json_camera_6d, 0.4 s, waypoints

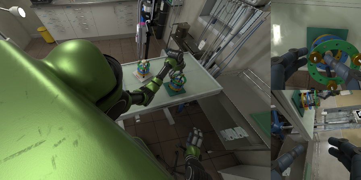R 341 251 570, 46 -64 62, 8 -67 -74, 49, tips 0 -34 145, 12 33 146, -12 33 146. L 337 -120 851, -1 55 84, 97 -19 13, 32, tips 0 25 146, 12 -24 147, -12 -24 146. Base. Head 52 57. Camera 812, 0 -55 -84
{"right": {"position": [0.341, 0.251, 0.570], "rotation": [-0.885, -0.391, 0.253, 0.082, -0.666, -0.742], "gripper": 0.049, "thumb": [0.000, -0.034, 0.145], "index": [0.012, 0.033, 0.146], "middle": [-0.012, 0.033, 0.146]}, "left": {"position": [0.337, -0.120, 0.851], "rotation": [-0.234, -0.814, 0.532, 0.972, -0.193, 0.133], "gripper": 0.032, "thumb": [0.000, 0.025, 0.146], "index": [0.012, -0.024, 0.147], "middle": [-0.012, -0.024, 0.146]}, "base": [0.000, 0.000, 0.000], "head": [0.907, 0.987]}

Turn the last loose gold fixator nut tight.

{"right": {"position": [0.341, 0.251, 0.570], "rotation": [-0.885, -0.391, 0.253, 0.082, -0.666, -0.741], "gripper": 0.049, "thumb": [0.000, -0.034, 0.145], "index": [0.012, 0.033, 0.146], "middle": [-0.012, 0.033, 0.146]}, "left": {"position": [0.338, -0.120, 0.850], "rotation": [-0.464, -0.739, 0.489, 0.886, -0.390, 0.251], "gripper": 0.015, "thumb": [0.000, 0.014, 0.146], "index": [0.012, -0.015, 0.147], "middle": [-0.012, -0.017, 0.146]}, "base": [0.000, 0.000, 0.000], "head": [0.906, 0.987]}
